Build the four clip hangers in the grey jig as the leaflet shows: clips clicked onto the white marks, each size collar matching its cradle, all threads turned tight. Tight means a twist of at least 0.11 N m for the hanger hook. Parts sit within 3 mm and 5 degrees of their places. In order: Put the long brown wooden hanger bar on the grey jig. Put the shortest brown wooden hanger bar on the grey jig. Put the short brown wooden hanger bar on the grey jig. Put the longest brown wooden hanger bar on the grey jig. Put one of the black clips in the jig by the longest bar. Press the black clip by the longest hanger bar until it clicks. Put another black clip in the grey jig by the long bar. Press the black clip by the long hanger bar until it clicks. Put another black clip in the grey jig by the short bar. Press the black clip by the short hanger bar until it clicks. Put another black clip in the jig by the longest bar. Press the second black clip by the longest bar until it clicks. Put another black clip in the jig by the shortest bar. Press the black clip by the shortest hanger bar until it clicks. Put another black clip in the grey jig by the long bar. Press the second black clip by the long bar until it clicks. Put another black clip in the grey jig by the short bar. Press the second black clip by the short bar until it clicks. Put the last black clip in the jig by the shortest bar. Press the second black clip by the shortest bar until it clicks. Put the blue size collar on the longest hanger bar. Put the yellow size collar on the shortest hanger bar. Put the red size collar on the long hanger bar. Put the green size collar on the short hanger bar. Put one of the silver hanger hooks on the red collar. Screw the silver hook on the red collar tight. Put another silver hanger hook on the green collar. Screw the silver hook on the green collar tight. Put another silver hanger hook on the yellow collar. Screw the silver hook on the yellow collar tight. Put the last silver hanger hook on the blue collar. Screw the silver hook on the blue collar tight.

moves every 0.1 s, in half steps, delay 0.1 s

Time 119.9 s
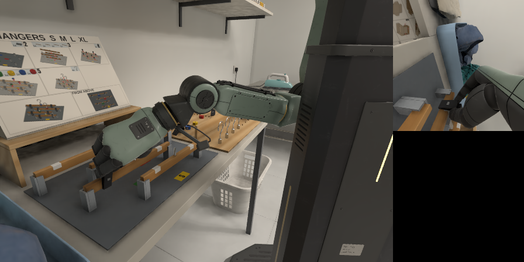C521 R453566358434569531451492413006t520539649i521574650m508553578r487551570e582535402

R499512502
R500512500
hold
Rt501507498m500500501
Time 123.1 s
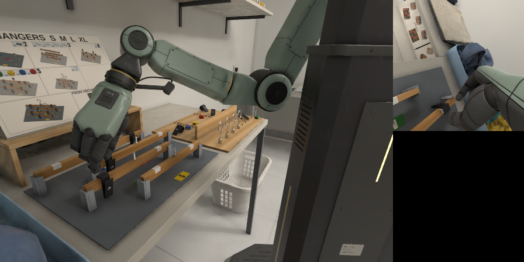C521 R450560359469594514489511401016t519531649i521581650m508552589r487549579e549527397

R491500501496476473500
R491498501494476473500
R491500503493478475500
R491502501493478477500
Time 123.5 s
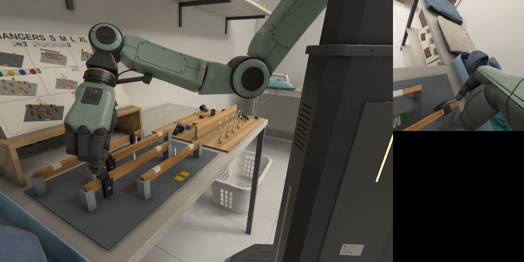C521 R449560359486599506509508401016t519531649i521581650m508552589r487549579e534518397

R493510502492480479500
R493520502492484485500
R497528501496492492500
R500532500
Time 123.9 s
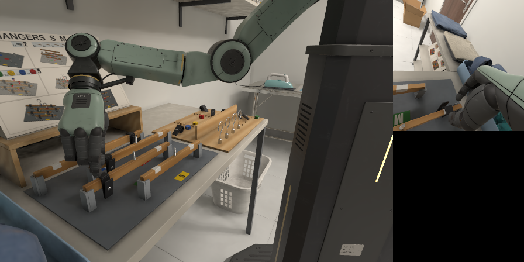C521 R448564359499600500523500403016t519531649i521581650m508552589r487549579e522509398

R501534498500500500500
R502532501
R503522505
R504512508
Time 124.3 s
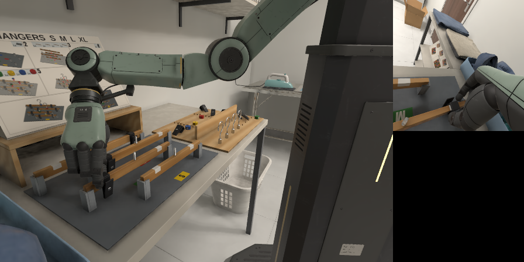C521 R448571359500600500524500403016t519531649i521581650m508552589r487549579e521508398

R506504508
R506500506
R499500497
R493500489
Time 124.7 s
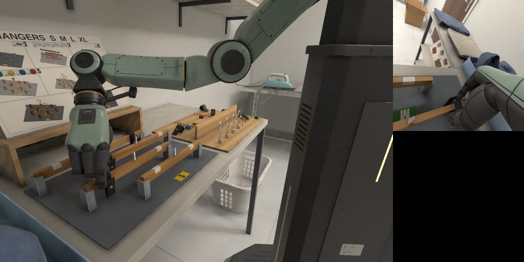C521 R449572360500600500524500403016t519531649i521581650m508552589r487549579e522509398

R493498489
hold
hold
R502500501
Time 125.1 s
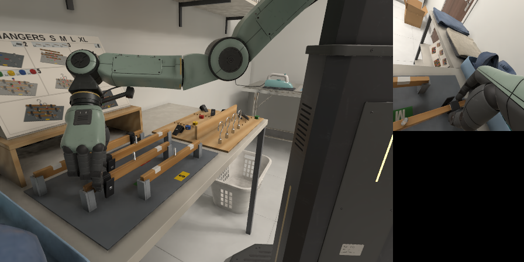C521 R448572359500600500524500403016t519531649i521581650m508552589r487549579e521508397

R502496501
R500474500
R501454498500498500500
R509460492500488500500
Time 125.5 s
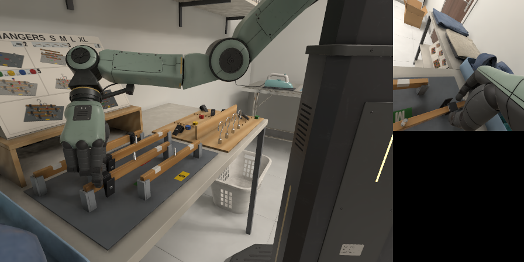C521 R448568359500600500524500403016t519531649i521581650m508552589r487549579e521508398

R517476486500476500500
R521490481501468498500
R521502481501468498500
R514516488500478500500
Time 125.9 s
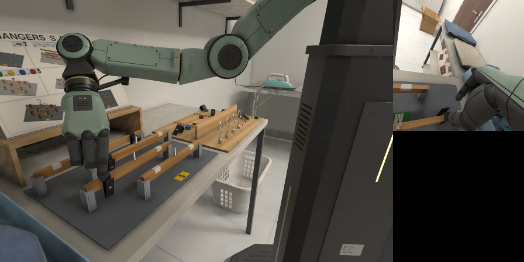C521 R451563355500600500541500409016t519531649i521581650m508552589r487549579e519506395

R506528495500490500500
R502528501
R502528501
R503528499
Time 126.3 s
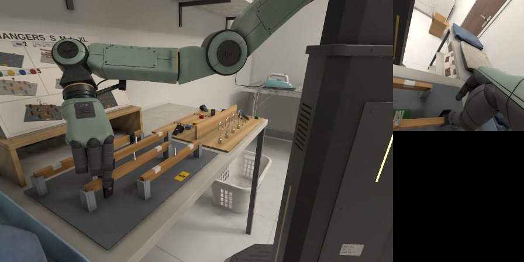C521 R453566355499600500548501412015t520533648i521581650m508552589r487549579e518504393

hold
Rt499498501
hold
R504522499t498496501i500502500
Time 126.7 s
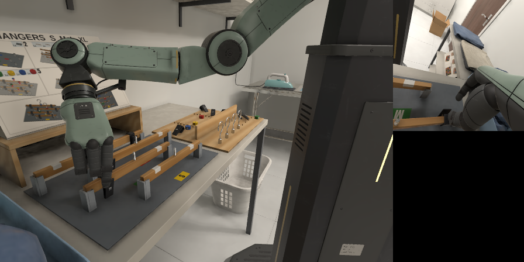C521 R452566354498600502548502412015t521533648i521581650m508552589r487549579e518504393

R504500499t497495501i499502500
R505472504
R508440528496504499500
R515424553496508499500t501500500
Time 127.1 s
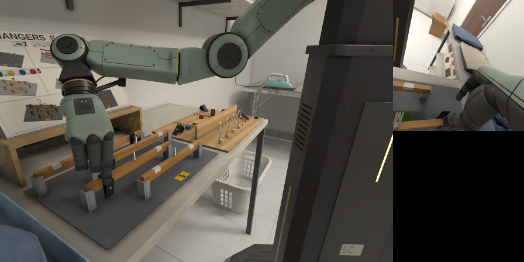C521 R453562355499600501548501412020t518528649i520583650m508552590r487549579e519505393

R522448570496524501500t501501500
R524478577493542502500
R526496582491552501500
R525500586491560501500
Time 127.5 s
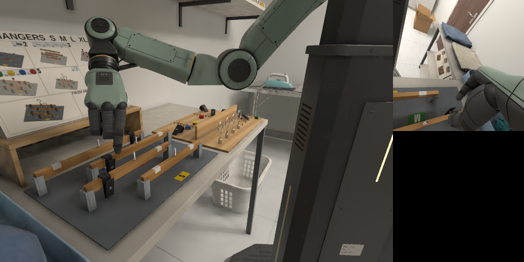C521 R457553368497600498531499405020t519529649i520583650m508552590r487549579e528514402

R528500589489566501500
R530500589487566500500
R528502589487566500500
R526504590488566498500
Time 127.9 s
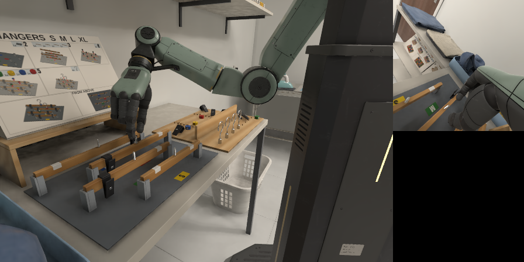C521 R463552389493599490479489403020t519529649i520583650m508552590r487549579e547526412

R526502590486566498500
R528500591486566498500
R528500589487566496500
R528502589485566495500
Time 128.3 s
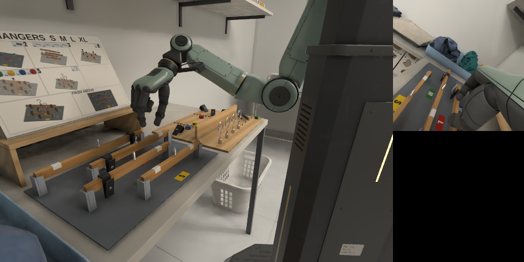C521 R469553409488598484435480427020t519529649i520583650m508552590r487549579e565532415

R528502589483566493500
R528502591483566493500
R526502590483564493500
R526502588482564490500
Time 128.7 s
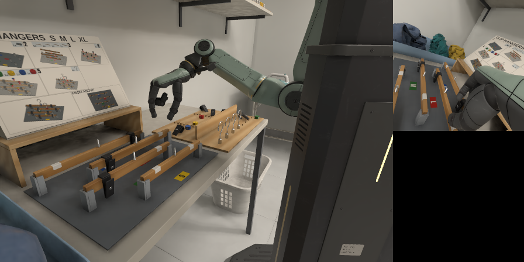C521 R475553428484596478407477470020t519529649i520583650m508552590r487549579e578535413

R528502589480564490500
R528500591481564488500
R526500590481564488500
R526500590481564488500
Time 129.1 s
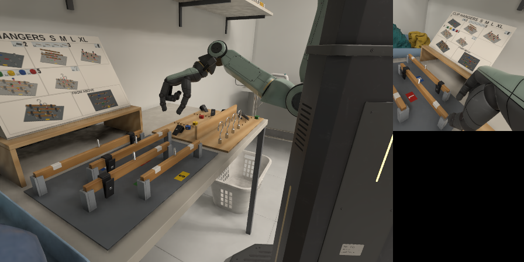C521 R481553447480594471403485519020t519529649i520583650m508552590r487549579e584536411

R528510591481558486500
R527530595483546488500
R524548583488532492500
R517556554497516495500
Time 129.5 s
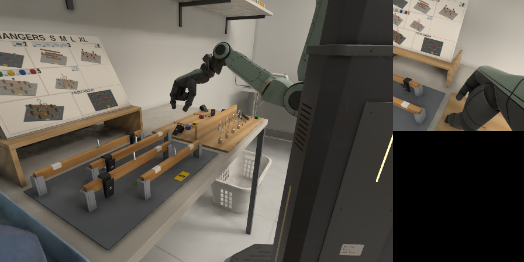C521 R487557467475591466417498556020t519529649i520583650m508552590r487549579e584535413

R509548526
R503524509503502499500
hold
R500500500
